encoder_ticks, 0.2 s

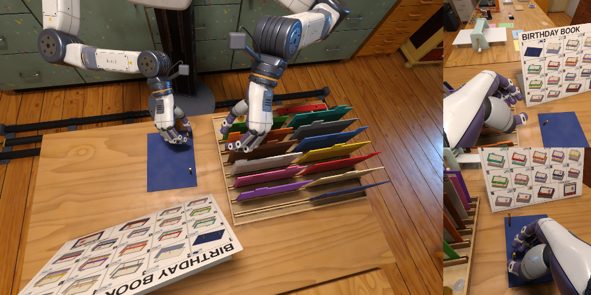R joints 50 6 -75 97 11 -75 106, 521 169 60, 11 55 -83, 98 -19 0, 22, tips 15 28 124, 21 66 125, 4 66 125, -12 67 122, -28 68 110. L joints 57 65 -44 110 61 -67 79, 602 294 235, 22 -52 -83, -88 -47 6, 23, tips 15 -28 125, 21 -66 125, 4 -66 125, -12 -67 122, -27 -68 110. Torso joints 650. Base. Camera 815 269 656, -40 3 -92, -11 99 8
2622,2116,1189,3157,2169,1200,3255,22,15,28,124,21,66,125,4,66,125,-12,67,122,-28,68,110,2693,2788,1544,3295,2741,1281,2952,23,15,-28,125,21,-66,125,4,-66,125,-12,-67,122,-27,-68,110,650,0,0,2048

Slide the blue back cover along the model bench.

2623,2116,1189,3158,2170,1199,3255,23,15,28,124,21,65,125,4,65,125,-12,67,122,-28,68,110,2760,2724,1497,3292,2708,1241,2961,23,15,-28,125,21,-65,125,4,-67,125,-12,-67,122,-27,-68,110,650,0,0,2048
